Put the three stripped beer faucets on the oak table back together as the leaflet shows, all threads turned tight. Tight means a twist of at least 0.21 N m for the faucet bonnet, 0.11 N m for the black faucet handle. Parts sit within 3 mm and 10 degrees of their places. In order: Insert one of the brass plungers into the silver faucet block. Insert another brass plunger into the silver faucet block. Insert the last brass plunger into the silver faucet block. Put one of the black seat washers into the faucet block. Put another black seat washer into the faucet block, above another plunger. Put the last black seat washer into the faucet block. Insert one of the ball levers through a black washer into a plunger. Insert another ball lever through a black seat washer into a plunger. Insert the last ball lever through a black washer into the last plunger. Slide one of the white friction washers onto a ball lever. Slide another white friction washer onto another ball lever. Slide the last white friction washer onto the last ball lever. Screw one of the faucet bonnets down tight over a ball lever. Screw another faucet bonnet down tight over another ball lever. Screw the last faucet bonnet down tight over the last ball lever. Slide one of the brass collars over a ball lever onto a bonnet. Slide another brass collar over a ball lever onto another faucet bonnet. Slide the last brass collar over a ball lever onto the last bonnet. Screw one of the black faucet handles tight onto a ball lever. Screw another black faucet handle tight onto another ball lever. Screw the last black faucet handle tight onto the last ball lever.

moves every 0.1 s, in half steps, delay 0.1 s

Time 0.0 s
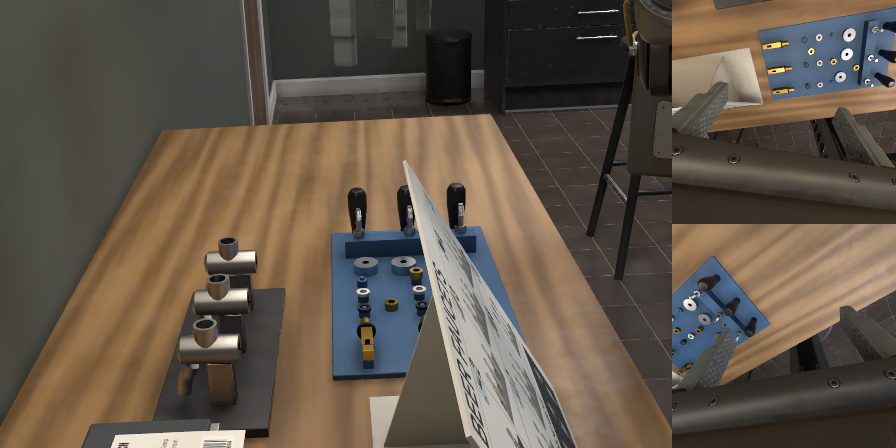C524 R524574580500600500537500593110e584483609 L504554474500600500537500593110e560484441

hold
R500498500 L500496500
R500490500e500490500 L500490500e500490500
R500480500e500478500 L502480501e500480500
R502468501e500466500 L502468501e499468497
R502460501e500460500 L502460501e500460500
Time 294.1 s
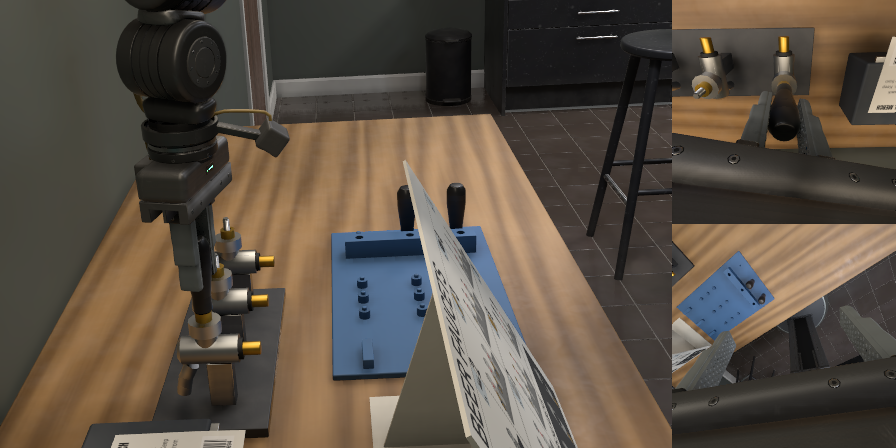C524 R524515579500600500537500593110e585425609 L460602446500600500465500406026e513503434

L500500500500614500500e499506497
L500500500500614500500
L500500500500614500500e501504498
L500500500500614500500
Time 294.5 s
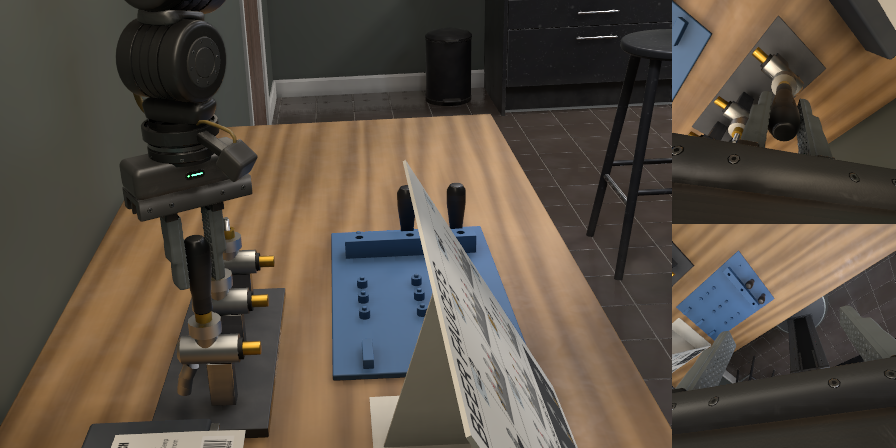C524 R524515580500600500537500593110e585425609 L460602446500600500409500459026e513504434

L500500500500614500500
L500500500500614500500
L500500500500592500500e493474508
L500500500500548500500
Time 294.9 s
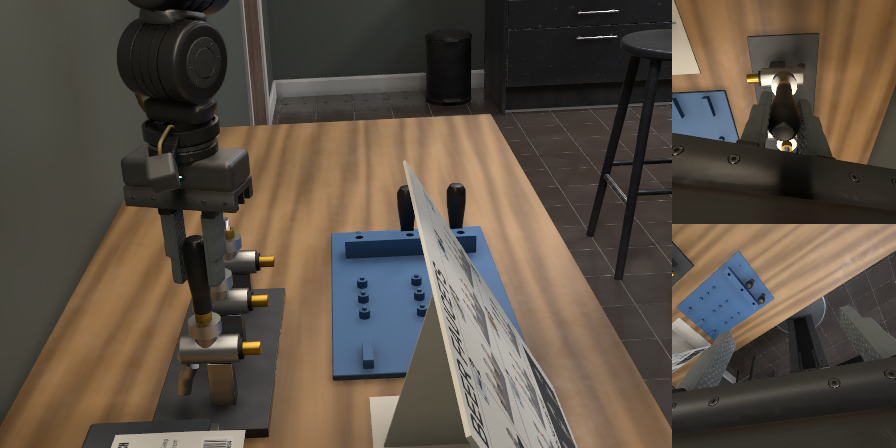C524 R524515580500600500537500593110e585426609 L460602446500600500407500536026e513502435

hold
hold
hold
L500500500500500500510
L500500500500500500508
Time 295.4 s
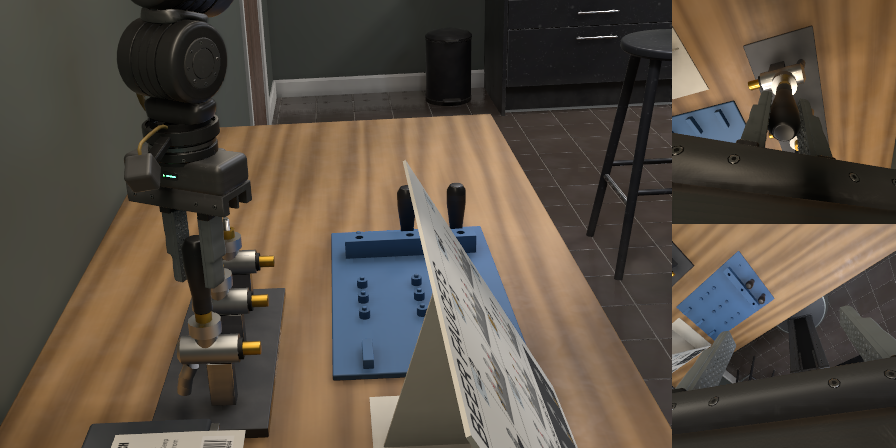C524 R524515580500600500537500593110e585426609 L460602446500600500412500548026e512500436

hold
hold
L500498500500492500500
L502498501500454500500
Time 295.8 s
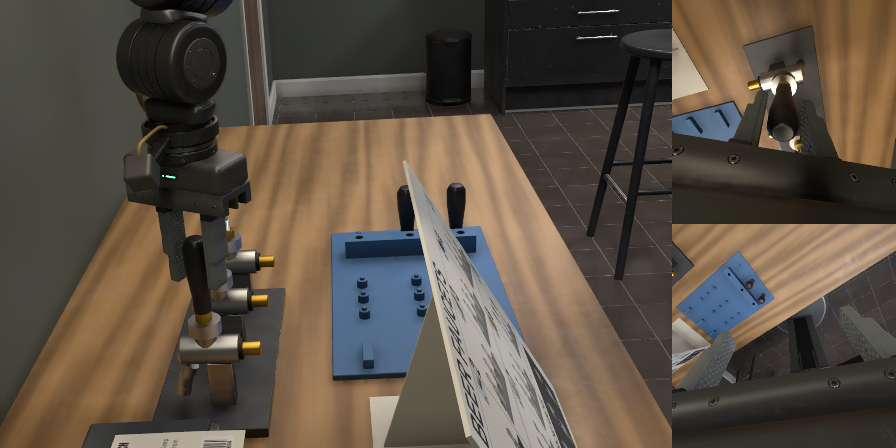C524 R524515580500600500537500593110e585425609 L460602446500600500412500547034e512500436

L502500501500414500500
L500500500500390500500
L500500500500384500500e509526492
L499500502500384500500
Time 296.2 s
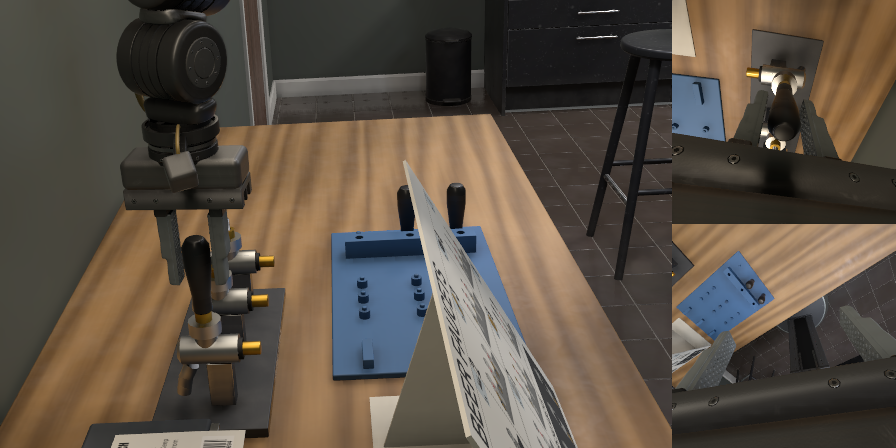C524 R524515580500600500537500593110e585425609 L460602446500600500400500500034e513502435

L500500500500386500500
L500498500500384500500
L502498501500384500500
L502500501500384500500e503506497
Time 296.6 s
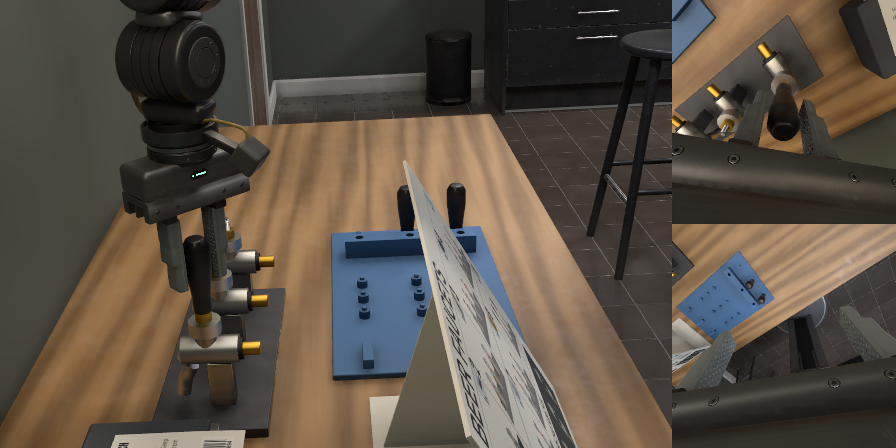C524 R524515580500600500537500593110e585425609 L460602446500600500431500427034e514506434

L502500501498384499500
L499500502498384499500
L499500502500386500500
L500500500500384500500
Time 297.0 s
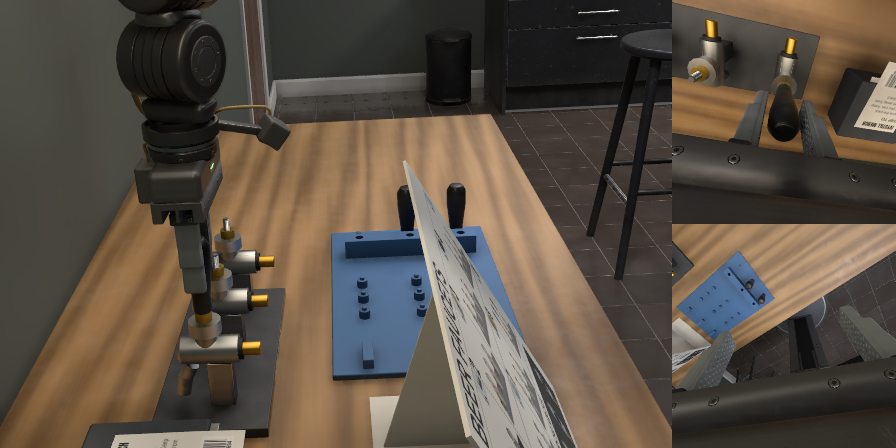C524 R524515580500600500537500593110e585425609 L460602446501600500516500401034e514509433

L500498500500384500500
L500500500500384500500
L502500501500384500500
L502500501500384500500e503504497
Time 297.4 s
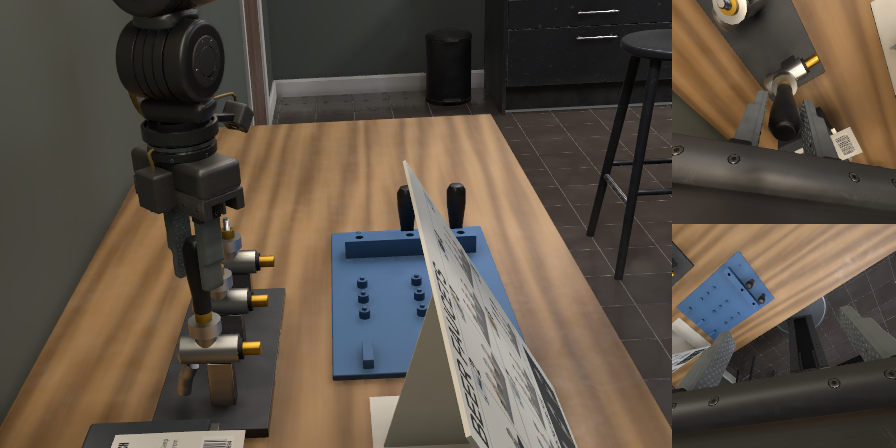C524 R524515579500600500537500593110e585425609 L460602446500600500577500436034e515511433

L500498500500384500500
L500498500500386500500e498496499
L500500500500386500500
L500500500500384500500
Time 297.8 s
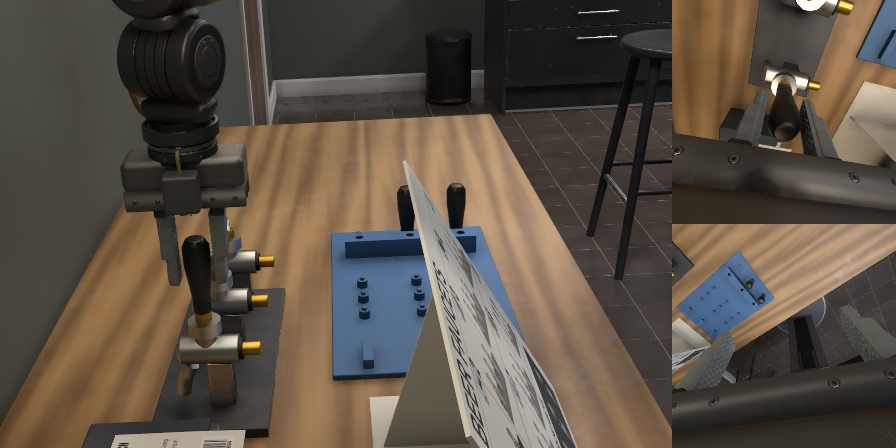C524 R524515580500600500537500593110e585425609 L460602446500600500599500511034e515512432

L502500501500382500500e498500499
L502500501501382498500
L499498502500384500500e499492502
L500500500500384500500
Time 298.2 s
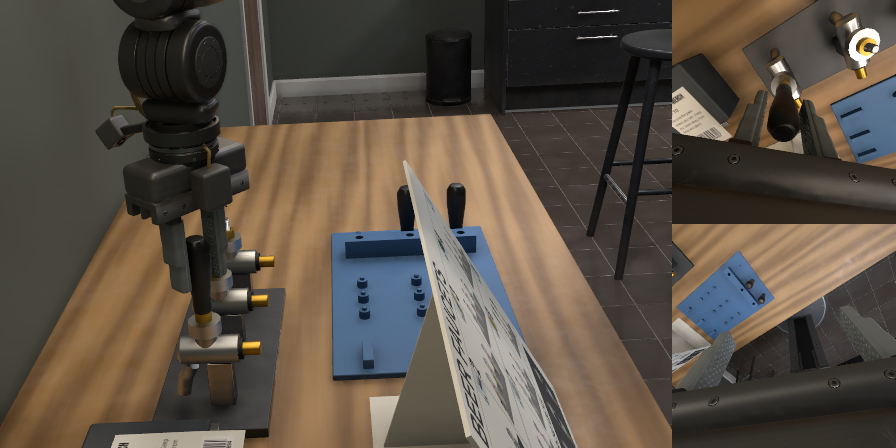C524 R524515579500600500537500593110e585426609 L460602446500600500560500580034e515512432

L500498500500386500500e500498500
L502500501500384500500
L500498500500384500500e500502500
L502500501500384500500
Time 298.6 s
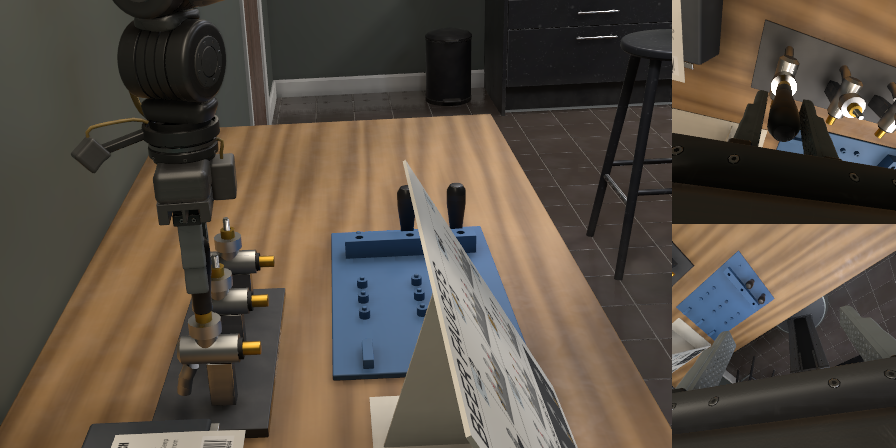C524 R524515580500600500537500593110e585425609 L460602446500600500483500599034e515513432

L500500500500390500500
L502500501500428500500
hold
hold
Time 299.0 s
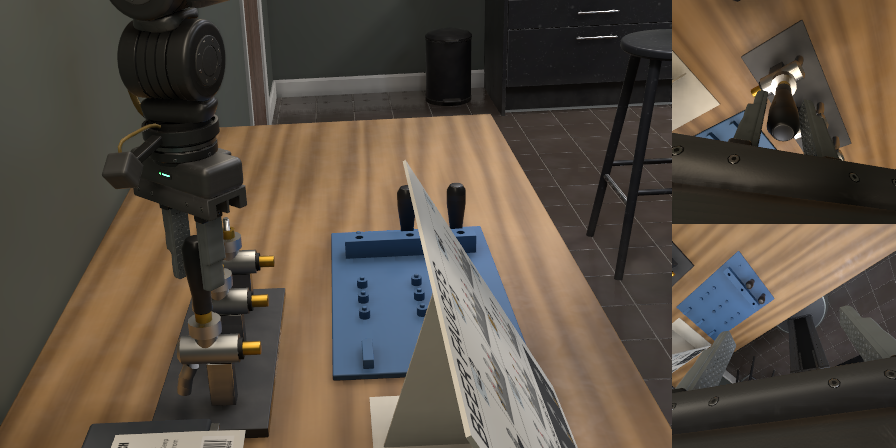C524 R524515580500600500537500593110e585425609 L460602446500600500423500564034e516514432

L500500500500500500466
hold
hold
hold
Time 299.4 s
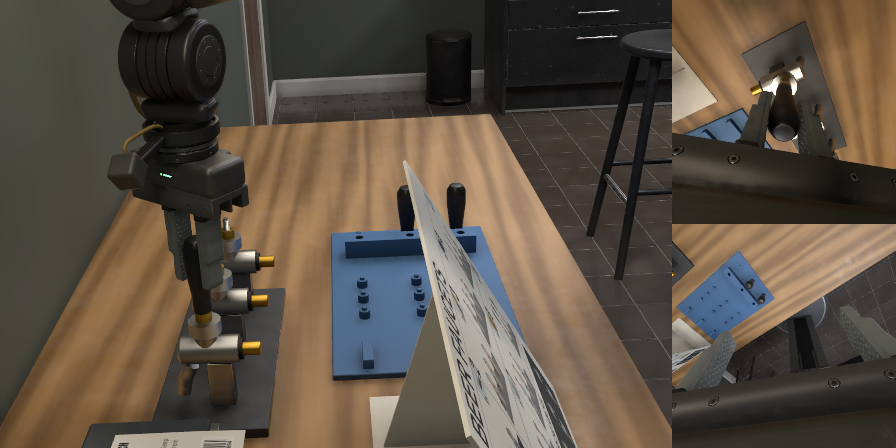C524 R524515580500600500537500593110e585425609 L460602446500600500422500563026e516514432

L499500502500508500500
L499500502500546500500
L499500502502588501500
L500500500502612501500e496484499
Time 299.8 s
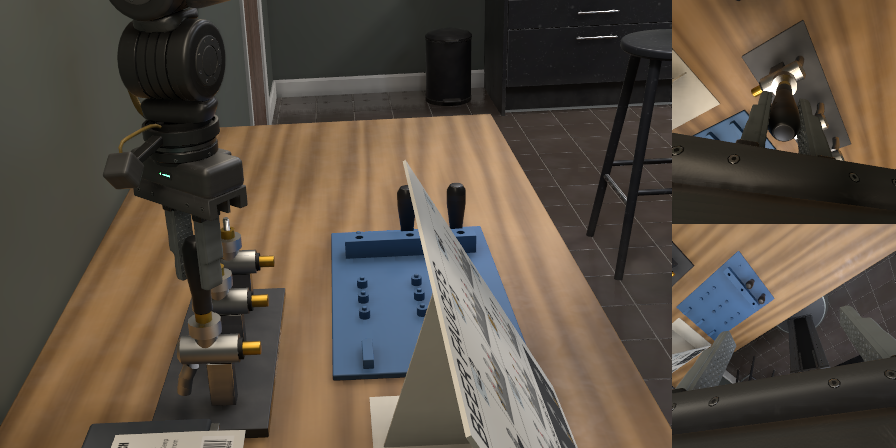C524 R524515579500600500537500593110e585425609 L460602446500600499430500571026e515514432

L500500500500618500500
L500500500500618500500
L500500500500618500500
L499500502500618500500
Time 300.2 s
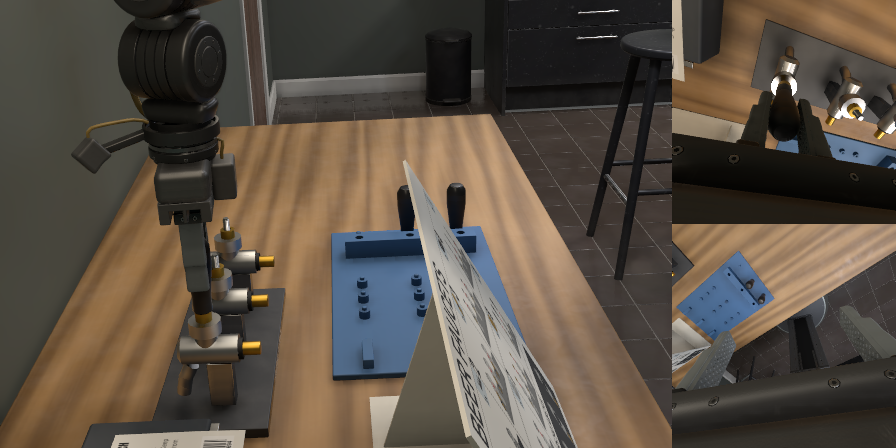C524 R524515580500600500537500593110e585425609 L460602446500600500503500600026e515511432

L499500502500618500500
L499500502500616500500e494482505
L499500502500616500500
L500500500500618500500
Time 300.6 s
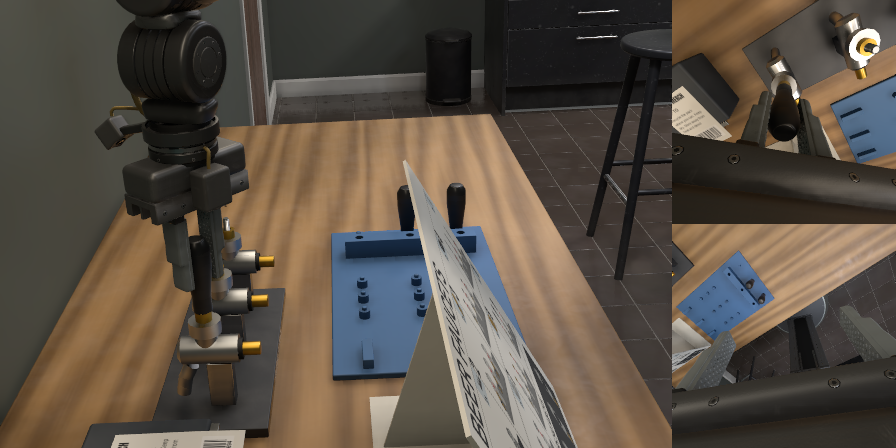C524 R524515579500600500537500593110e585425609 L460602446500600500581500558026e514508433

L500500500500620500500
L500500500500618500500
L500500500500618500500
L499500502500618500500e492484506
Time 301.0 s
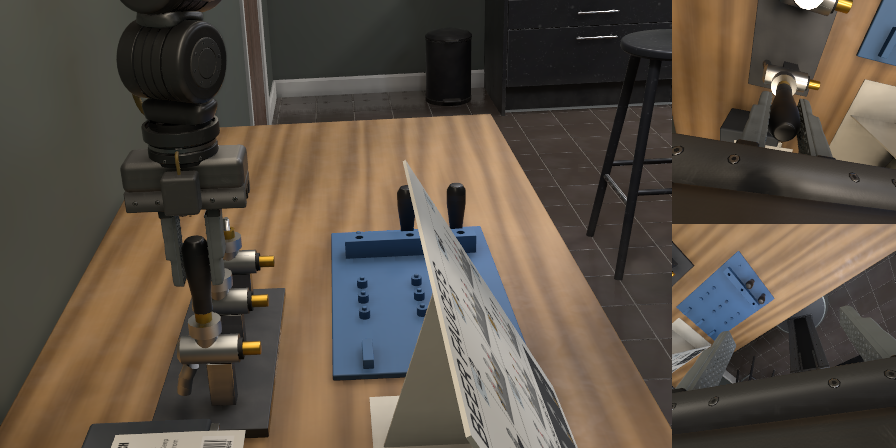C524 R524515580500600500537500593110e585425609 L460602446500600500599500490026e514506433

L499500502500610500500
L500500500500574500500
hold
hold
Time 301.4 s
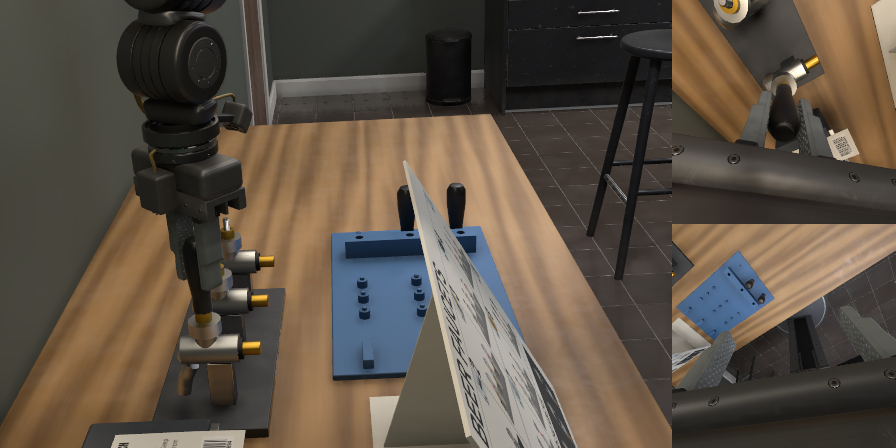C524 R524515580500600500537500593110e585425609 L460602446500600500569500428026e513504434

hold
L500500500500502500510
hold
hold
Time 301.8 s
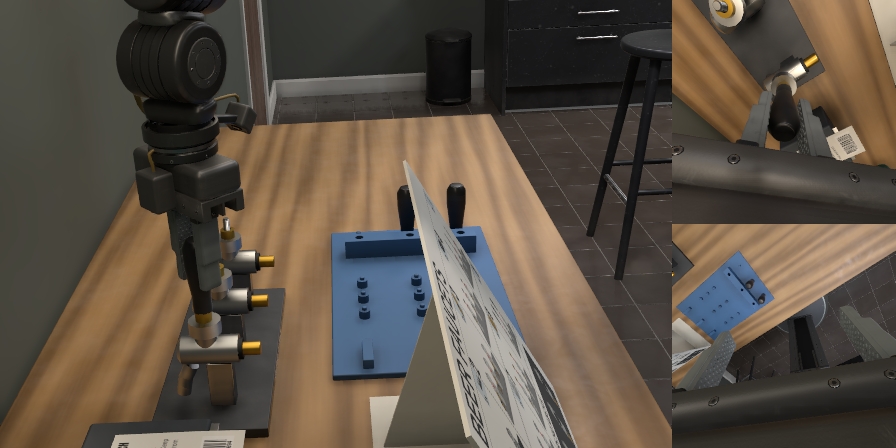C524 R524515580500600500537500593110e585425609 L460602446500600500567500426027e513504434

hold
hold
hold
L502486501
L500470500
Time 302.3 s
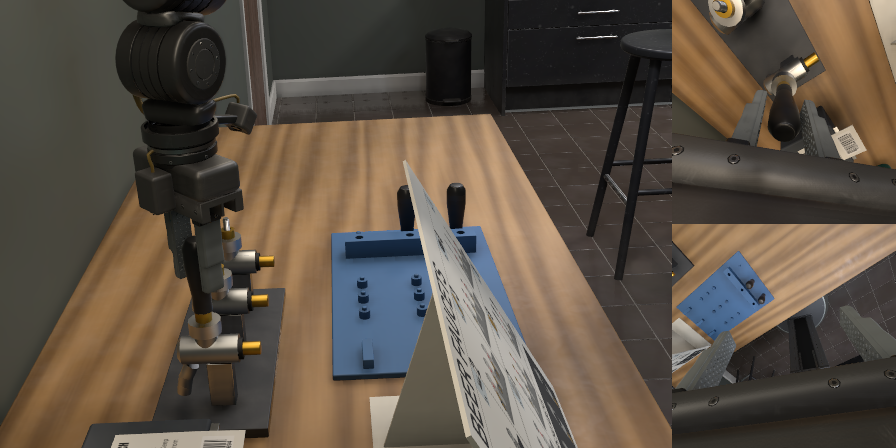C524 R524515580500600500537500593110e585425609 L460602446500600500567500426036e513503434

L499444502
L503424503500498500506
L512418516500496500500
L521428534500492500500e512460489
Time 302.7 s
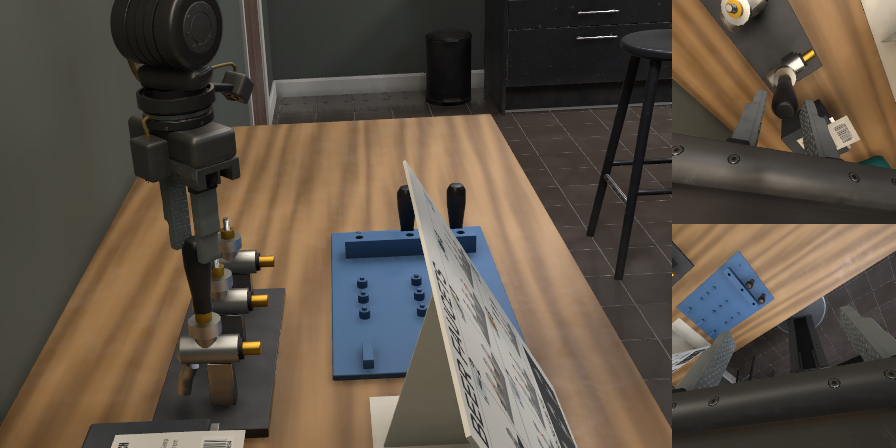C524 R524515579500600500537500593110e585425609 L460592446500600500567500426036e515499432

L534448559498482499500
L546466581498472499500
L556484597501464498500
L559498600501460498500
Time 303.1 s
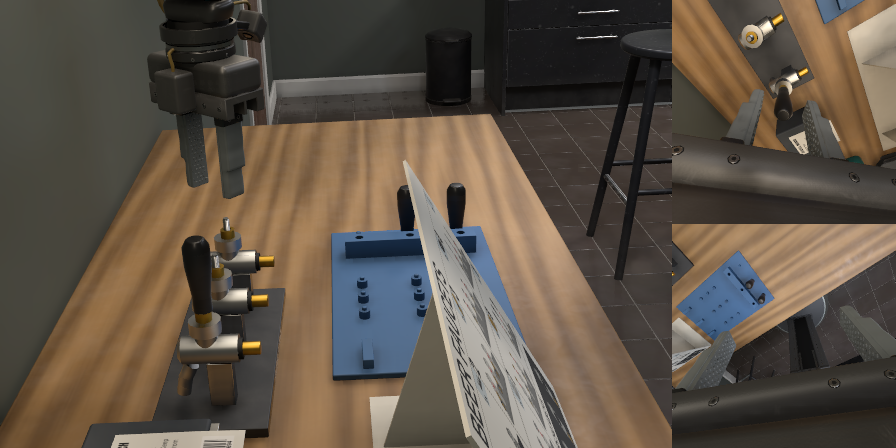C524 R524515579500600500537500593110e585425609 L468580459499600500577500437042e517493430

L561510601501460498500e486498519
L559516600500460500500e477490533
L558522602503460499500e473490540
L558524602503460499500
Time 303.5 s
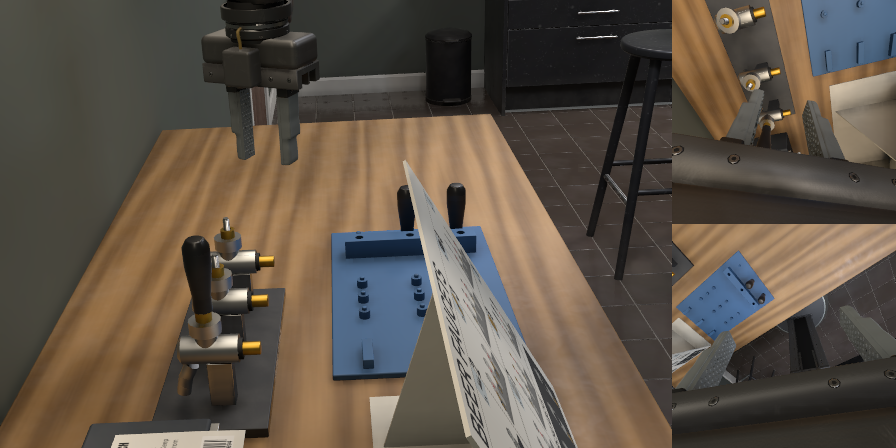C524 R524515579500600500537500593110e585426609 L478582477500600499591500458042e515492433

L559530600501460498500
L559532600500460500500
L557534599500460500500
L558536597503460499500e463518579
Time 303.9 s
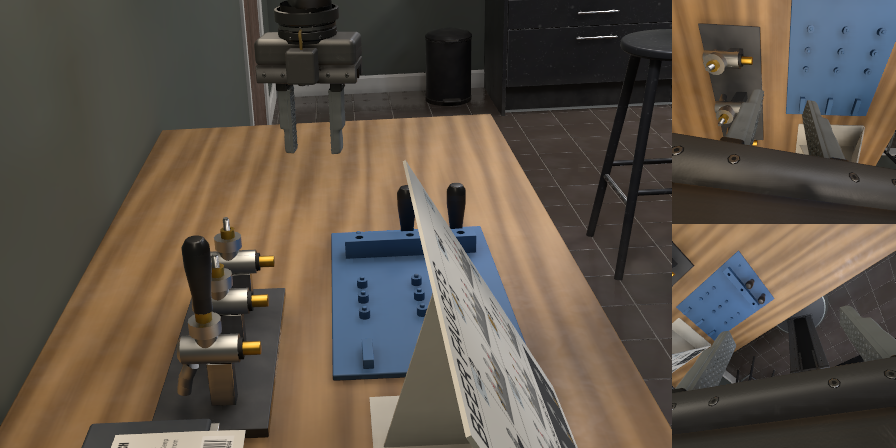C524 R524515580500600500537500593110e585425609 L490587497499600499599500484042e508494445

L558536598503460499500e465524585
L556538595500460500500e467528592
L556542595500462500500
L555544592500462500500
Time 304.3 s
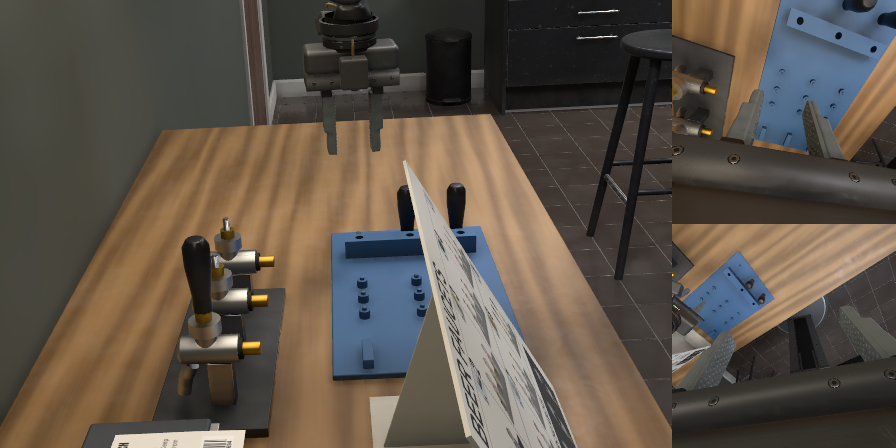C524 R524515580500600500537500593110e584425609 L501595517500600500599500512042e500499463

L552548589501464498500
L548550582502470501500
L541548569502476501500
L535542557500482500500e502536568
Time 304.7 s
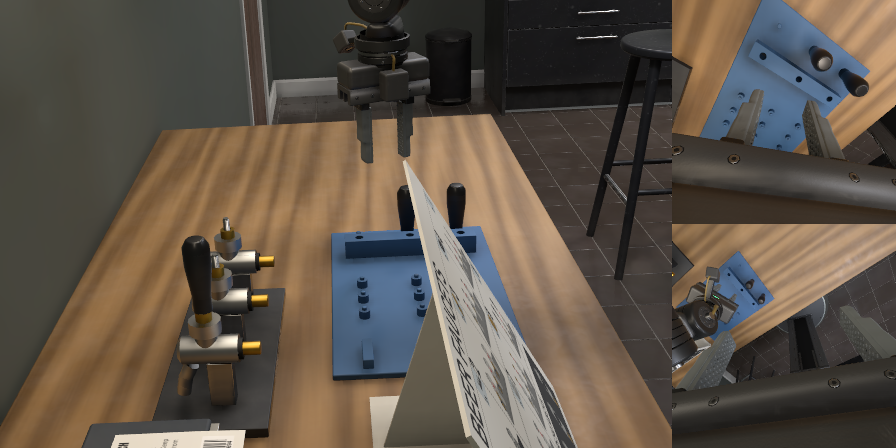C524 R524515580500600500537500593110e585425609 L512605535500600499593500536042e497509483

L525536541500488500500e504528554
L518530529502492501500
L510520516
L503510505
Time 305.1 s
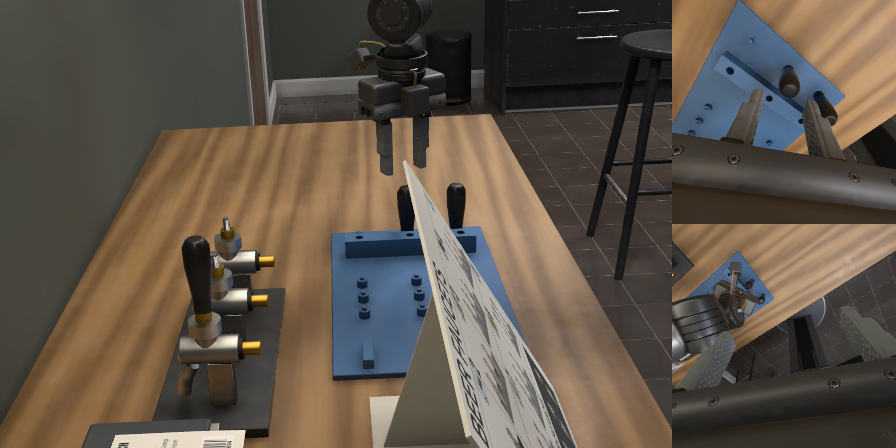C524 R524516580500600500537500593110e585425609 L518613544500600500589500545042e498515494

L500504500
hold
hold
L502500501
